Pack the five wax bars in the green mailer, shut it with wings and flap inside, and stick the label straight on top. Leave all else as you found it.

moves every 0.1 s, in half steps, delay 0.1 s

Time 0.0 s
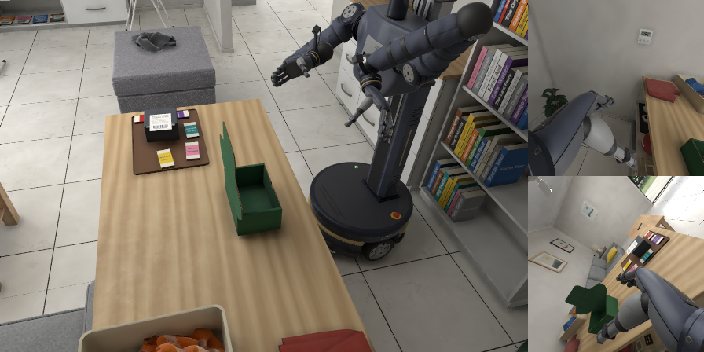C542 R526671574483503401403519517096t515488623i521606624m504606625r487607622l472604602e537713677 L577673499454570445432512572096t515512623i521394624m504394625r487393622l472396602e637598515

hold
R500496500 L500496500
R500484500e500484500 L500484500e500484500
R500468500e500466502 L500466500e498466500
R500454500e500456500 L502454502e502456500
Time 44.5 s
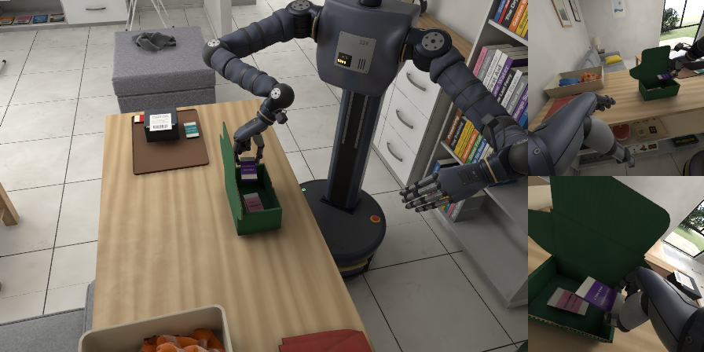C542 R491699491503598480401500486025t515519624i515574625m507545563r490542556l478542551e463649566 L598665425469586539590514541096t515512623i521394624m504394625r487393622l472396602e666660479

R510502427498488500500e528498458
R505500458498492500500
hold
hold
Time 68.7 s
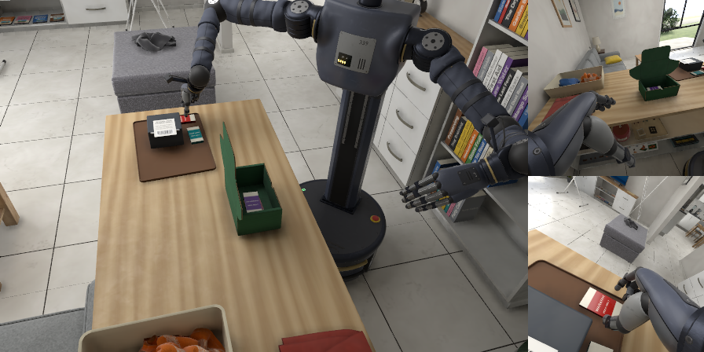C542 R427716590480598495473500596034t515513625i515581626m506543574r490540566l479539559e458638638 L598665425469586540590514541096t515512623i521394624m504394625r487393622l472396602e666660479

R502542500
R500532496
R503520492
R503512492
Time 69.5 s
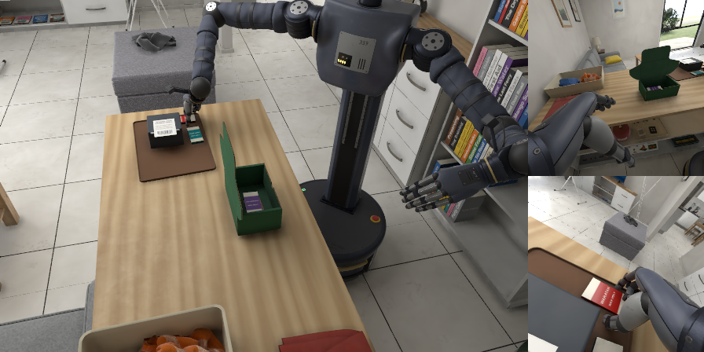C542 R428726588480598495475500597034t515513625i515581626m506543574r490540566l479539559e457641633 L598665425469586540590514541096t515512623i521394624m504394625r487393622l472396602e666660479

Ri500489500
Rt500506500i500495500
Rt500501500
Rt500509498i501491498m500500499r500500499l500500499
Rt501518497i502482496m500500497r500500497l500500497
R500498500t502524495i503476494l501500497
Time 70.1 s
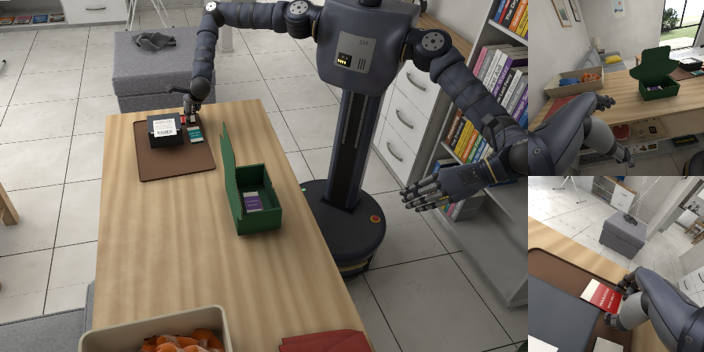C542 R428726588480598494476500597026t515518624i515574625m506543574r490540565l479539559e457641634 L598665425469586540590514541096t515512623i521394624m504394625r487393622l472396602e666660479

R500484500m500500497r500500497
R500464500t502524494i503476494m500500497r500500497l501501498
R502442500m500500497l501501498
R506424502500498500500m500500497r500500497l500500498
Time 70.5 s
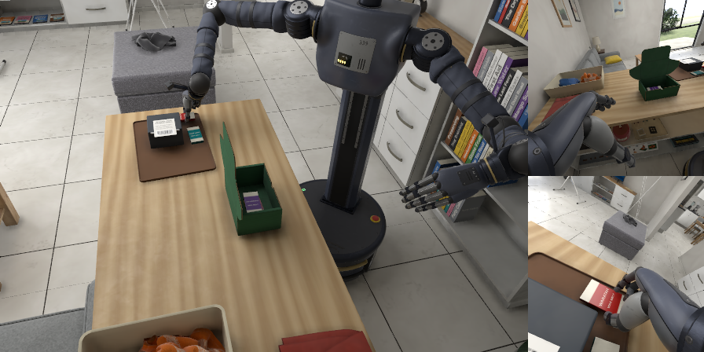C542 R428721588480598495476500597025t515519624i516574625m506543569r491540561l479540555e457640635 L598665425469586540590514541096t515512623i521394624m504394625r487393622l472396602e666660479

R518412503500494500500m500500497l500500498
R532408497500490500500m500500497r500501497l500500498
R545422470500480500500
R549438442502472500500m500501497r499501498l500501498
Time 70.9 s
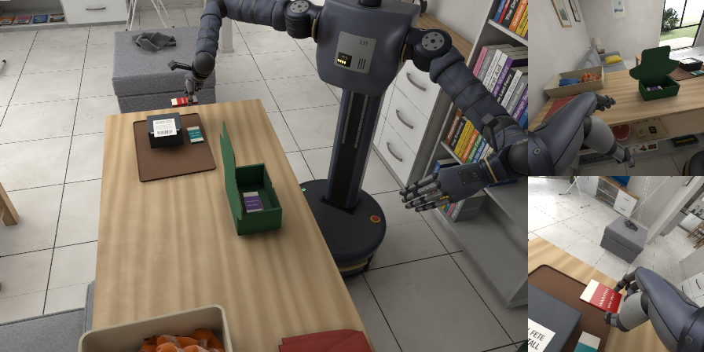C542 R433702588480598493470501595025t515519624i516574626m506544566r491540558l479540553e460636642 L598665426469586540590514541096t515512623i521394624m504394625r487393622l472396602e666660479

R549452422502468500500e478504454
R549460414500466498500e475500442
R547466418500466498500m500501499r500502499l500501499e477486436 Le500500498
R544466423500468500500e479476434 Le500500498
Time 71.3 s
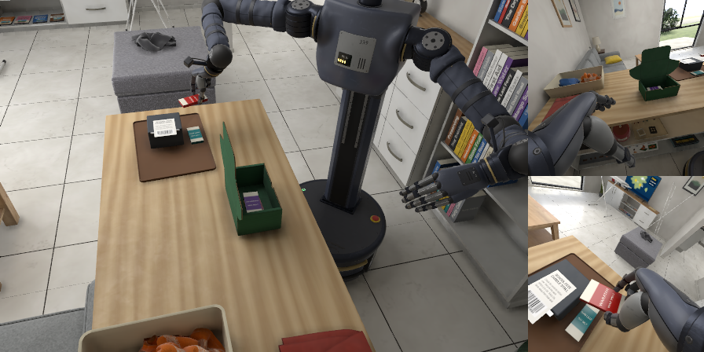C542 R444692570483598489447501585025t515519624i516574626m506545563r490541557l479541551e456636633 L598665425469586540590514541096t515512623i521394624m504394625r487393622l472396602e666659479

R543464421500468500500e484470432
R547464418500466500500e486468425
R549462416498466500500e490468425
R549462414498466500500e494466425
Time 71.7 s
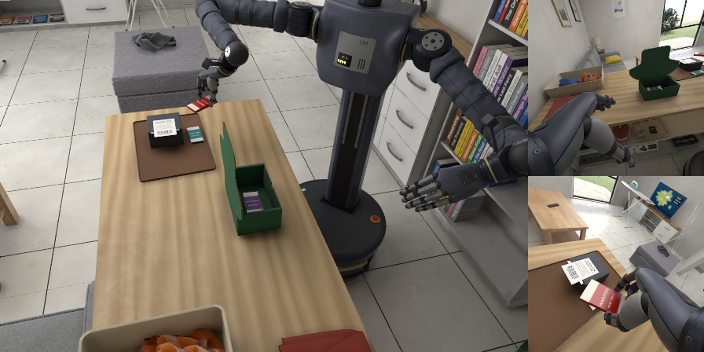C542 R454684553486598485428500569026t515519624i516574626m506545563r490543556l478542551e452630618 L598665425469586539590514541096t515512623i521394624m504394625r487393622l472396602e666660479

R549462414500464500500e501460420
R549464414500464500500e508442422
R551468416500464498500e516436425
R557474420500464500500e520442429
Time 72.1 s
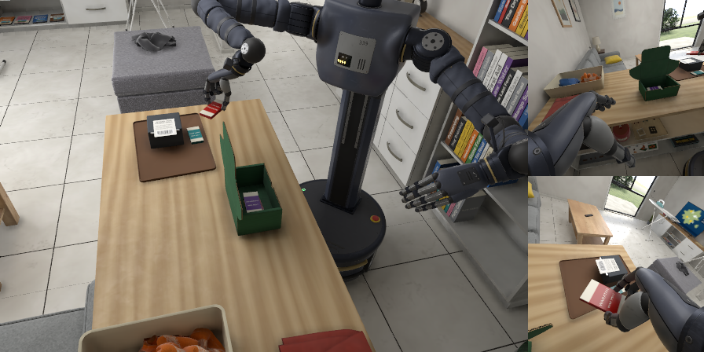C542 R466676534490598482412500547026t515519624i516574626m506545563r490543556l478542551e453620600 L598665425469586539590514541096t515512623i521394624m504394625r487393622l472396602e666660479

R564488427498464500500e522460432
R570502435498462500500t503523494e522480434
R566518433500464500500e520498431
R555532422500466498500e522510428
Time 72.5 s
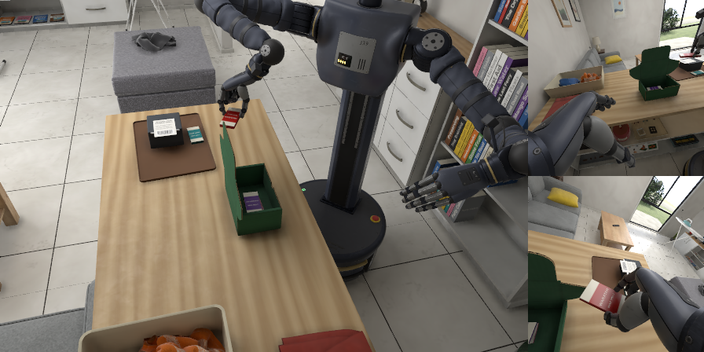C542 R480675518496598480402500521026t516519624i516574626m506545563r490543556l478542551e458611584 L598665425469586539590514541096t515512623i521394624m504394625r487393622l472396602e666660479

R541544415498470498500e522518432
R527548410498474500500e524526434
R520550409498476500500e521536442
R515552411498476500500e523540446
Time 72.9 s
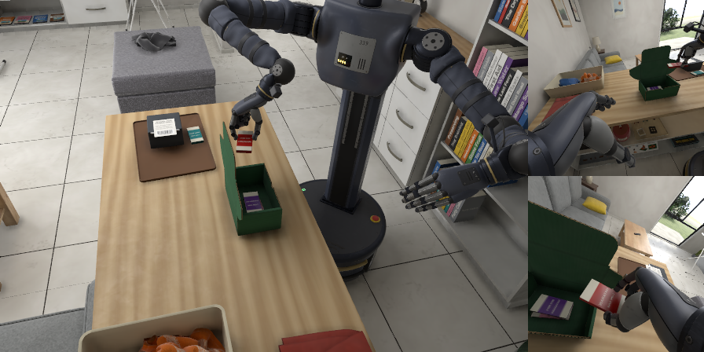C542 R488683501500598480400500501026t516519624i516574626m506545563r490543556l478542551e463614568 L598665425469586539590514541096t515512623i521394624m504394625r487393622l472396602e666660479

R515552411498476500500
R516550409498476500500
R514542423498480500500
R509532443498486500500
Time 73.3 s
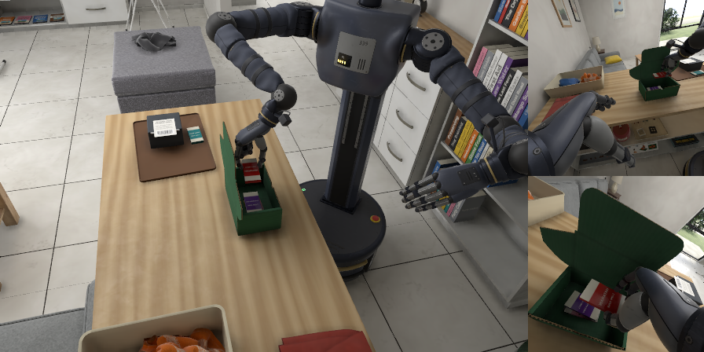C542 R493696479504598480402501481026t516519624i516574626m506545563r490543556l478542551e469623556 L598665425469586539590514541096t515512623i521394624m504394625r487393622l472396602e666660479

R503518468498492500500
R499508490
R498500500
hold
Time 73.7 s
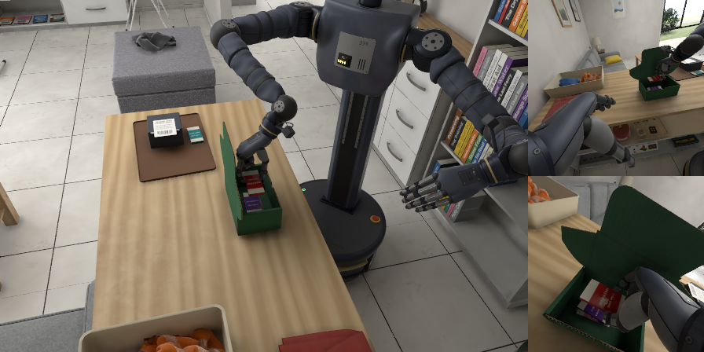C542 R494699473506598480403501476026t516519624i516574626m506545563r490543556l478542551e472626551 L598665425469586540590514541096t515512623i521394624m504394625r487393622l472396602e666660479

hold
hold
R500524500e502508496
R500550500e505522492
R498570500500502502500e511536485
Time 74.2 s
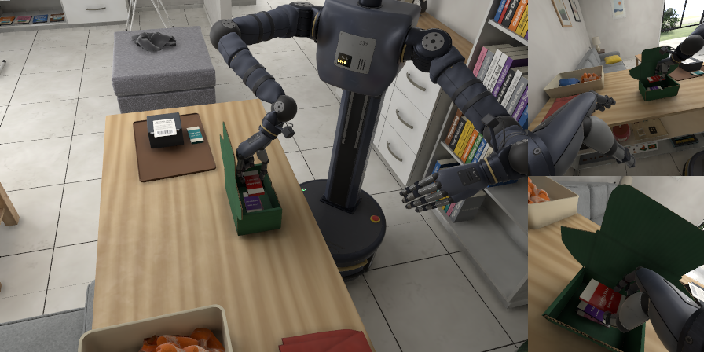C542 R494701473506598480403501476026t516519624i516574626m506545563r490543556l478542551e472627551 L598665425469586540590514541096t515512623i521394624m504394625r487393622l472396602e666660479

R498576500
R500558502
R500532502
R500514502
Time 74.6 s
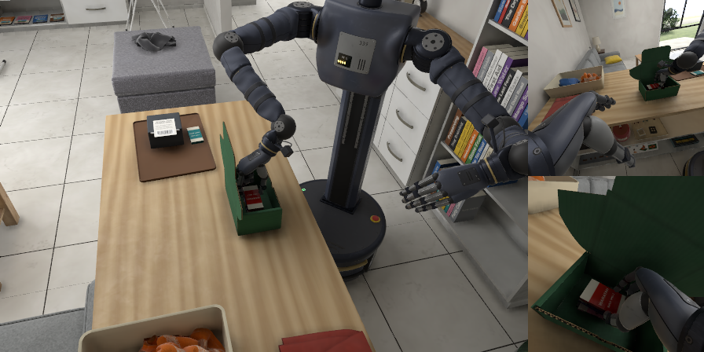C542 R494715473505598480403500476026t516519624i516574626m506545563r490543556l478542551e474635549 L598665425469586540590514541096t515512623i521394624m504394625r487393622l472396602e666660479

hold
hold
Rt502518497i501482496
Rt501506499i500494499
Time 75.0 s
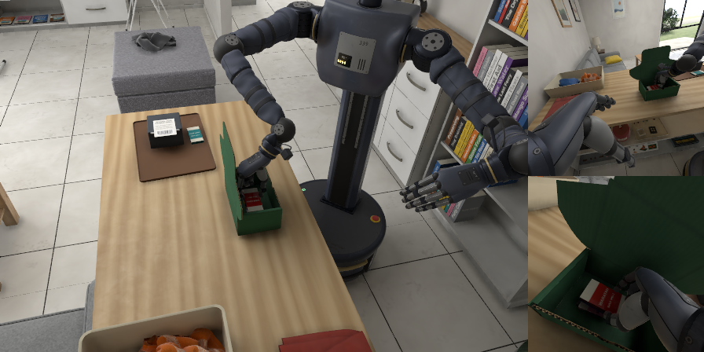C542 R494718473505598480403500477026t516519624i516574626m506545563r490543556l478542551e475637548 L598665425469586540590514541096t515512623i521394624m504394625r487393622l472396602e666660479

Rt500499500i500501500
Rt500498500i501502500
Rt500497500i501503500
Rt500496500i501504500
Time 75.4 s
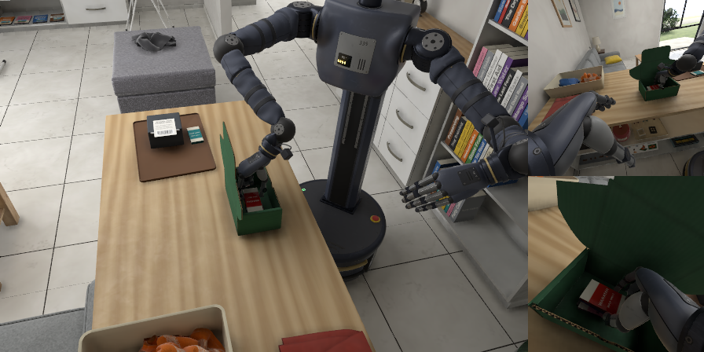C542 R494718473505598480403500477030t516516624i516577626m506545563r490543556l478542551e475637548 L598665425469586540590514541096t515512623i521394624m504394625r487393622l472396602e666660479

Rt499491500i499509500m500499505r500500503l500499504
Rt499493500i499507500m500498507r500499504l500499503
Ri499504500m500498507r500498507l501498505
Rm500500506r500499504l500500503
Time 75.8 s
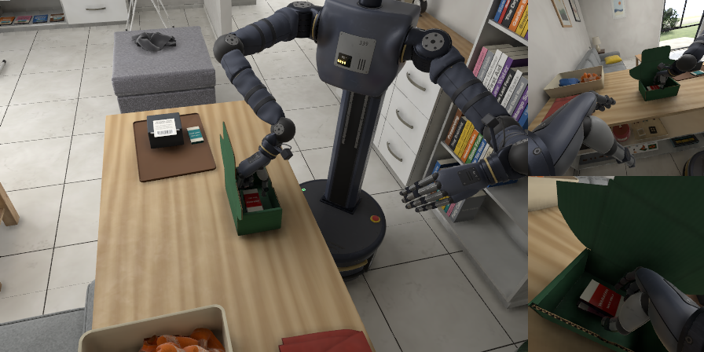C542 R494717473505598480403500477040t516509624i516585626m506544568r490542559l478541554e475637548 L598665425469586540590514541096t515512623i521394624m504394625r487393622l472396602e666660479

R500498500m500500504r500501503l500500503
R500490500m500500503r500500502l500500502
R500474500
R500444500r500499502l500500501e493464507 Le500498500
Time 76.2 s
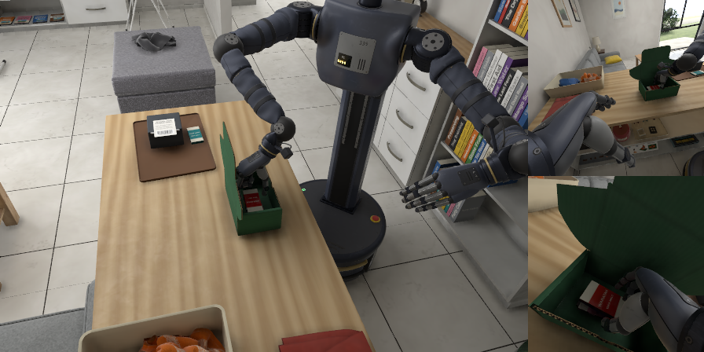C542 R494717473505598480403500477041t516508624i516585626m506543573r490542564l478540557e474636549 L598665425469586540590514541096t515512623i521394624m504394625r487393622l472396602e666660479

R500422500l500500501e491448511
R500424500
R502446502
R500472500
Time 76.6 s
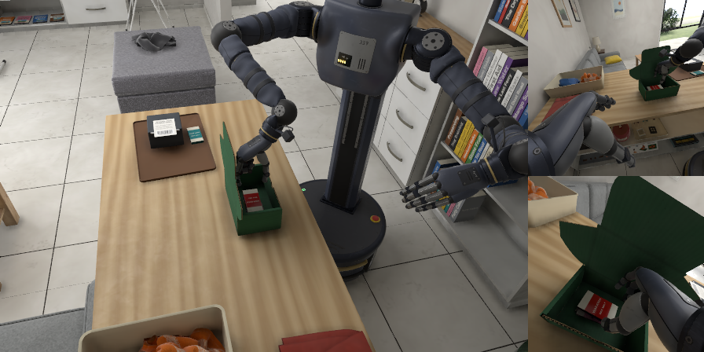C542 R494702473505598480403500477041t516508624i516585626m506543574r490541565l478540559e473627550 L598665425469586540590514541096t515512623i521394624m504394625r487393622l472396602e666660479

R500492500l501499501
hold
hold
R491504531496498502500t499504500i499497500r500500501
R481508563494496503500t499512500i499489500
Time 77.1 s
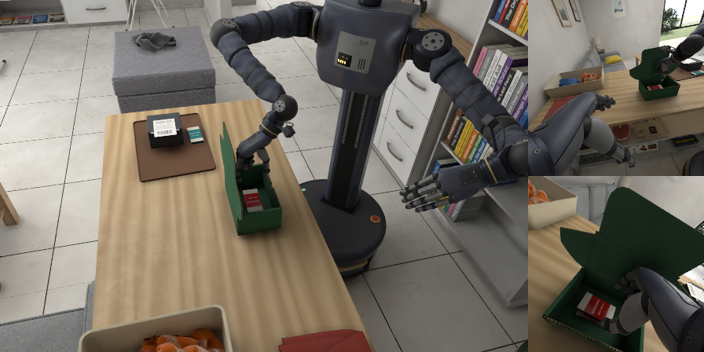C542 R494699473505598480403500477041t516508624i516585626m506543574r490541566l479539560e473626551 L598665425469586540590514541096t515512623i521394624m504394625r487393622l472396602e666660479

R473510588492496503500i500489500e455494564
R468512600490496505500t500510500i500488500e449496580
R467514604490496505500t500509500i500487500e451502588
R465516604492496505500t501509500i501486500e456506593
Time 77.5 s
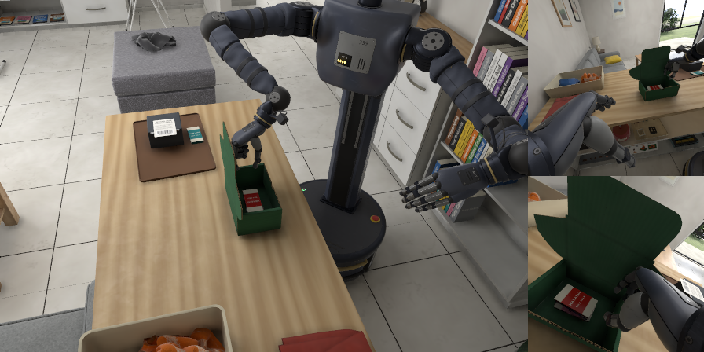C542 R488701490502596474404495474024t515520624i515573626m506543574r490541566l479539560e463625565 L598665425469586540590514541096t515512623i521394624m504394625r487393622l472396602e666660479

R464516601494496505500t500510500i500493500e457524607
R458516601494496503500t500511500i500494500e464534621
R452516598494498503500t500504499i501492498r500500499e473538634 Le500500500
R448516594494498503500t500502500i500497500r500499500e484534641
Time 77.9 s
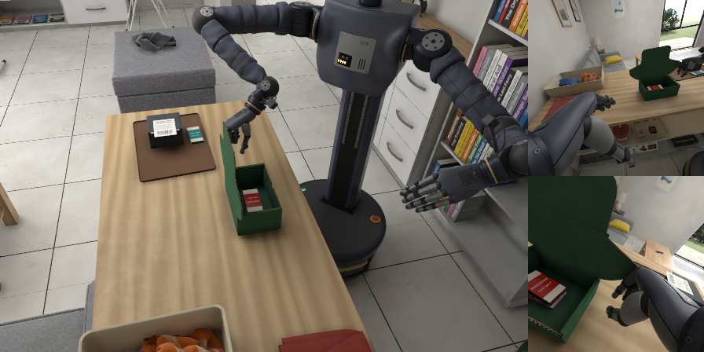C542 R480704512500595468405490471005t515532625i515561626m506543574r490541566l479539560e453630589 L598665425468586540590514541096t515512623i521394624m504394625r487393622l472396602e666660479

R446516592496498502500t501504499i501495499e502528649
R442516590498498502500t501511497i502490497m500500498r500500498l500501498e516522650
R438516589498498502500t500501500i500500499m500501500r500501500l500501500
R438516591496500502500i499506501m500500501l500500501
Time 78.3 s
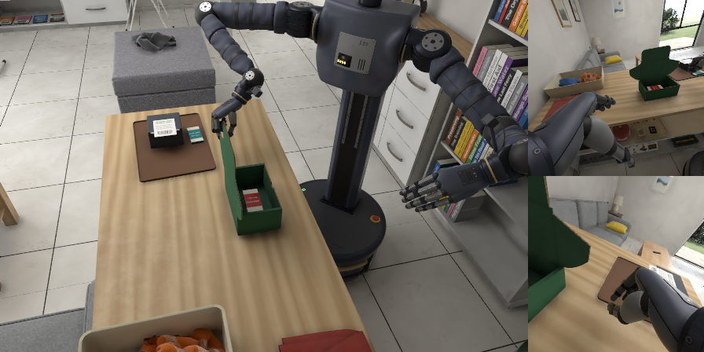C542 R468708533499593464405487470000t516538623i517552624m506543573r490540566l479539559e453636621 L598665425469586540590514541096t515512623i521394624m504394625r487393622l472396602e666660479

R438516589496500502500r500500501
R438516589498498502500t500499501
R438516589498498502500
R436516589496500502500e567492588
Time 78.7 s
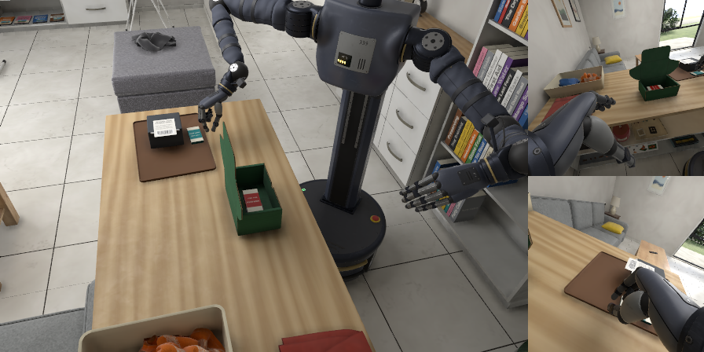C542 R454711552498593462406485469000t515536624i516557625m506543574r490540566l479539560e464636649 L598665425469586540590514541096t515512623i521394624m504394625r487393622l472396602e666660479

R439516587496500502500e566494576
R441516585498498502500e559494561
R448514576498498502500
R457510563
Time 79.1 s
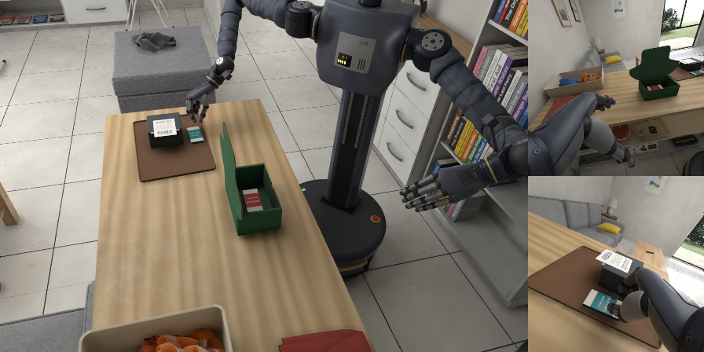C542 R440715571497592460406483469000t515536625i516558625m506543574r490540566l479539560e478634666 L598665425469586540590514541096t515512623i521394624m504394625r487393622l472396602e666660479

R475506536
hold
hold
hold
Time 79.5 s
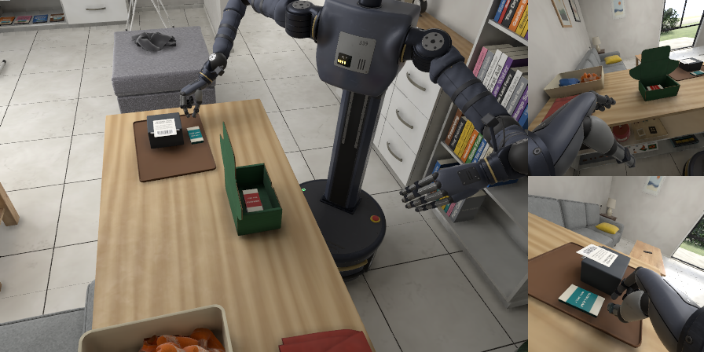C542 R434716580497591459407483468000t515536625i516558625m506543574r490540566l479539560e482633670 L598665425469586540590514541096t515512623i521394624m504394625r487393622l472396602e666660479

hold
hold
R500500498
hold
hold
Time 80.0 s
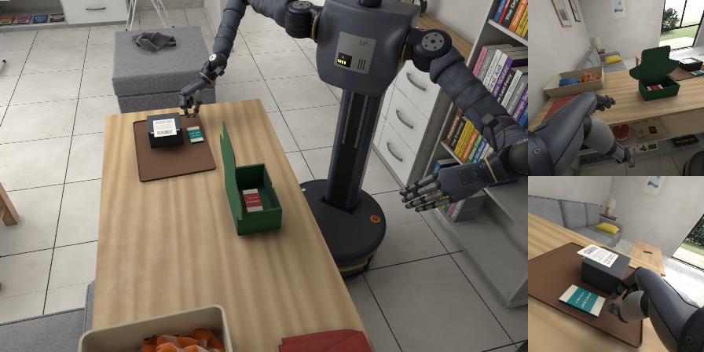C542 R434716580497591459407483469000t515536625i516558625m506543574r490540566l479539560e482633670 L598665425469586540590514541096t515512623i521394624m504394625r487393622l472396602e666660479

hold
R500512500
R500528500
R500538500
R502540498
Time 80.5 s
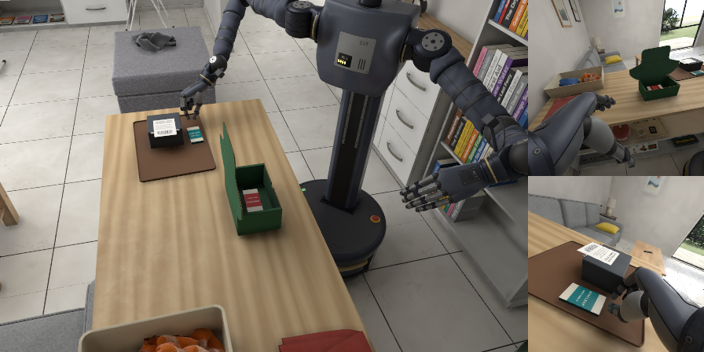C542 R435718579497591460407483469000t515536625i516558625m506543574r490540566l479539560e481635669 L598665425469586540590514541096t515512623i521394624m504394625r487393622l472396602e666660479

R505530492e483512485
R505516486500502502500e479500482
R510506475500504500500e472496474
R515500463500506500500e463490465
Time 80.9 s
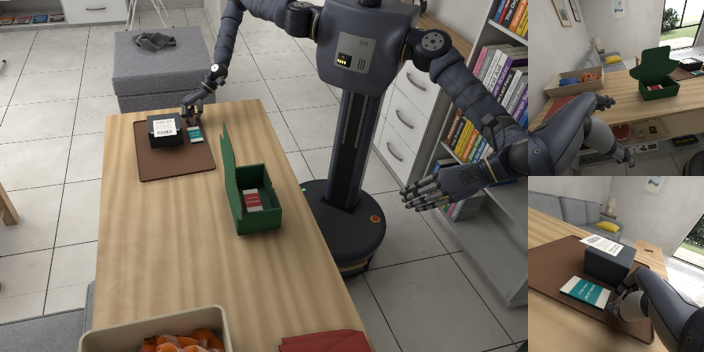C542 R435726578497591459407483469000t515536625i516558625m506543574r490540566l479539560e478638666 L598665425469586539590514541096t515512623i521394624m504394625r487393622l472396602e666660479

R517500459500508500500e459490459
R518500457500508500500e460494455
R516500457500508500500e460496451
R514500457500508500500e462500451
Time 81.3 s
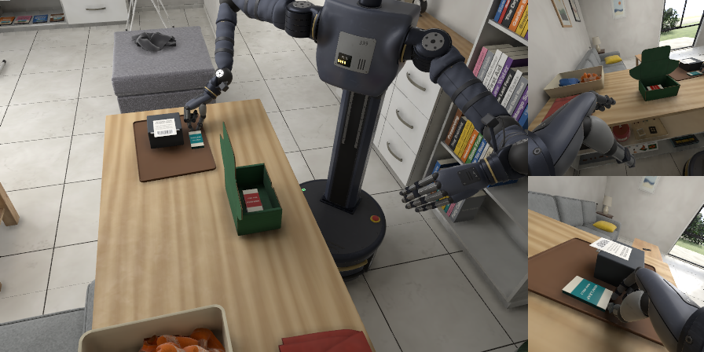C542 R439726569494591459405482474000t515536625i516558625m506543574r490540566l479539560e470636657 L598665425469586540590514541096t515512623i521394624m504394625r487393622l472396602e666660479

R514500457500510500500e464504449
R514500455500510500500
R512500455500510500500
R511496459500510500500
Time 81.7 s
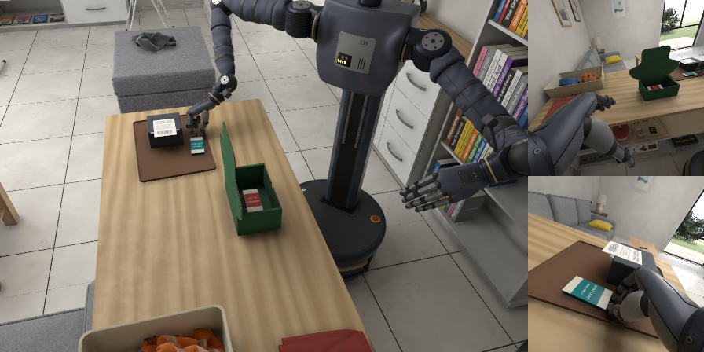C542 R441726561491591460404482480000t515536625i516558625m506543574r490540566l479539560e462637646 L598665425469586539590514541096t515512623i521394624m504394625r487393622l472396602e666660479

R508480471500506500500
R505462484500504500500
R502454498
R502458504
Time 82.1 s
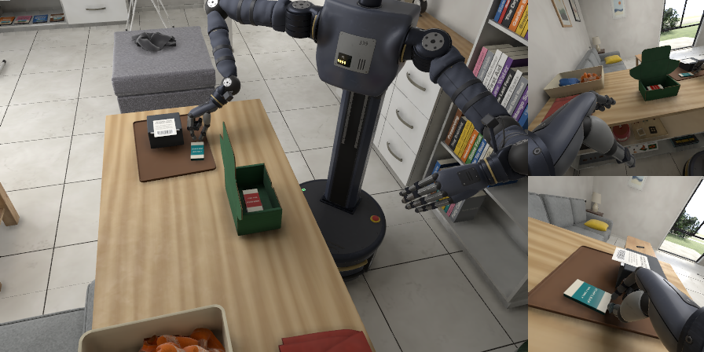C542 R443722553489591460403482486000t515536625i516558625m506543574r490540566l479539560e459637640 L598665425469586540590514541096t515512623i521394624m504394625r487393622l472396602e666660479

R500474504
R500492500
hold
hold
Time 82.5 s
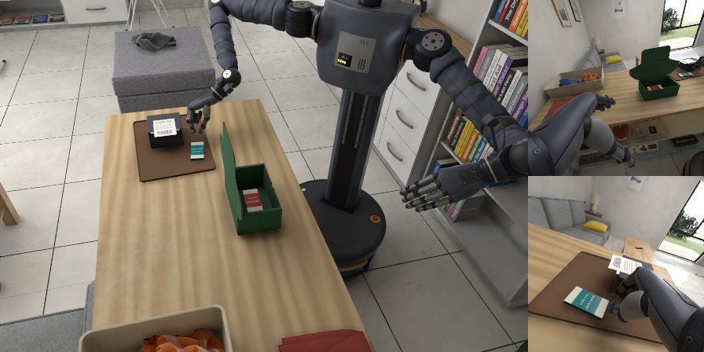C542 R443716554489591460403482487000t515536625i516558625m506543574r490540566l479539560e461636645 L598665425469586540590514541096t515512623i521394624m504394625r487393622l472396602e666660479

hold
hold
R500500502
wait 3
R500500478504500496500t500492500i499508500
R502500456509502493500t500483500i499517500
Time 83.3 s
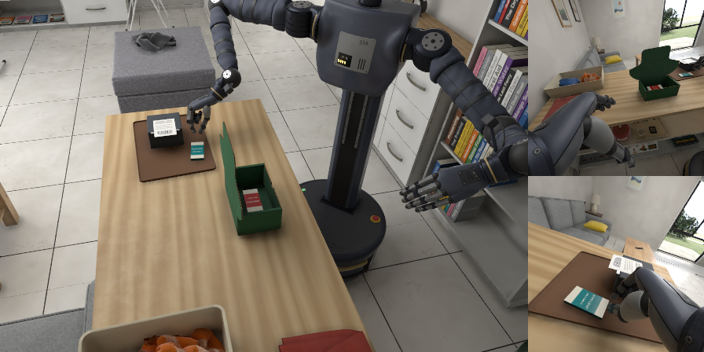C542 R443716554489591460403482486000t515536625i516558625m506543574r490540566l479539560e461636645 L598665425469586540590514541096t515512623i521394624m504394625r487393622l472396602e666660479

R501500444517504487500t500478500i499522500
R500500446524506482500
R501500458522504482500
R502498474517502487500
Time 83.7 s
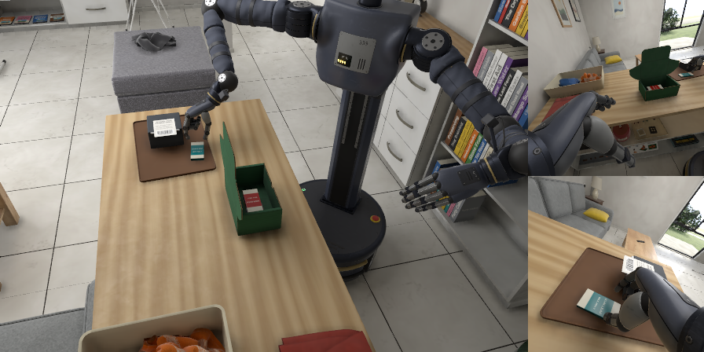C542 R444716544497596472401493488031t515515625i515579625m506543574r490540566l479539560e455636631 L598665425469586540590514541096t515512623i521394624m504394625r487393622l472396602e666660479

R501498488509502493500
hold
R498500500500500500500
hold
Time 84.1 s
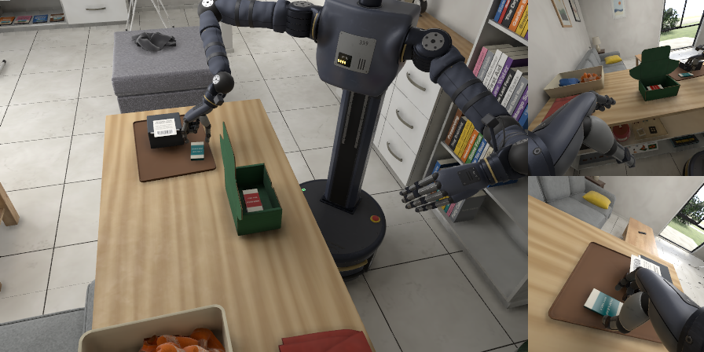C542 R445716540503598479401501489035t515512625i515581625m506543574r490540566l479539560e454635625 L598665425469586540590514541096t515512623i521394624m504394625r487393622l472396602e666660479

R500502500
R500514500
R498530500502502502500
R498540500
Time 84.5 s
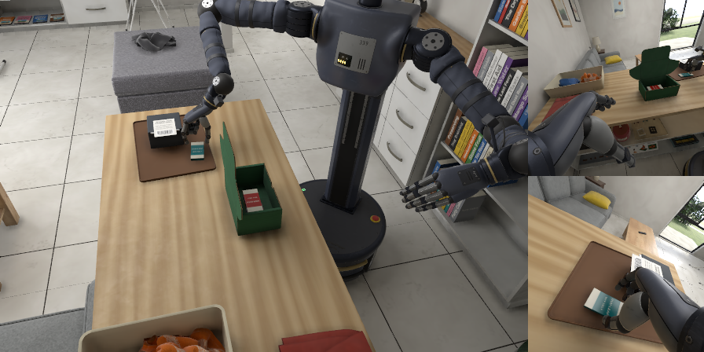C542 R444718540503598479401500489035t515512625i515581625m506543574r490540566l479539560e454635625 L598665425469586540590514541096t515512623i521394624m504394625r487393622l472396602e666660479

R498540502
R500532502
R500520500
R500508500
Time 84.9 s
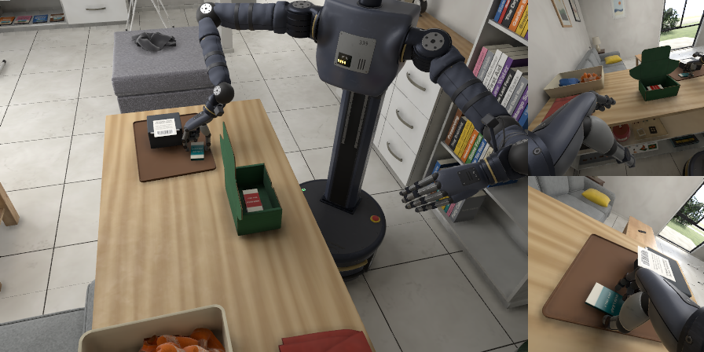C542 R444726540502598480401500489035t515512625i515581625m506543574r490540566l479539560e453638621 L598665425469586540590514541096t515512623i521394624m504394625r487393622l472396602e666660479

hold
hold
Rt500505500i500496500
R500504500498500500500t500508500i500492500
Rt501507499i501494499m500500499r500500499l500500499
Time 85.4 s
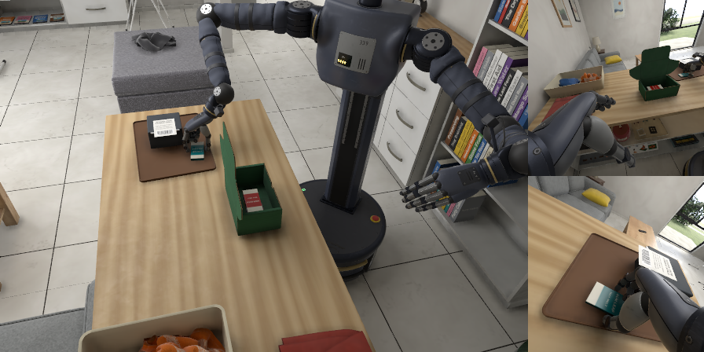C542 R444726540502598480401500489033t515513625i515579625m506543574r490540566l479539560e453638620 L598665425469586540590514541096t515512623i521394624m504394625r487393622l472396602e666660479

Rt501516498i501487498m500500497r500500497l500500497
Rt502523495i503480496l501500497
Rt501524495i502479496m500500497r500500497
R498498502t501525495i502479495m500500497r500500497l501501497
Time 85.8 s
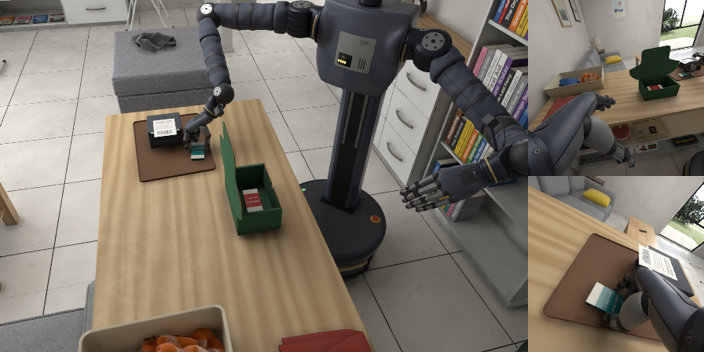C542 R444727540502598479401500489025t515518624i516573625m506543572r491540563l479539557e453638620 L598665425469586540590514541096t515512623i521394624m504394625r487393622l472396602e666660479

R500478502m500500497
R500452498m500500497r500500497l500500498
R504428494t501517497i502485497m500500497r499500497l500500498
R513414487500498500500t501510498i501491498m500500497l500500498
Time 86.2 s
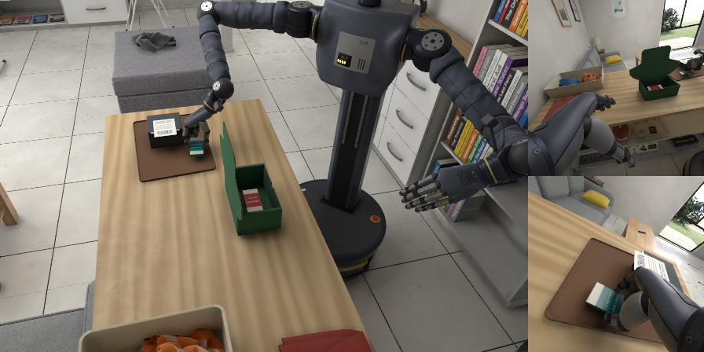C542 R444720540502598479401500489025t515518624i515573625m506543568r491540560l479540554e453637623 L598665425469586540590514541096t515512623i521394624m504394625r487393622l472396602e666660479

R522410474t501512498i501489498m500500497r500501497l500501498
R531410462500498500500t501514498i502486498m500500497r500501498
R538410455t501517497i502484497m500501498l500501499
R540408453502498500500t502519496i503482496r500501499l500501499
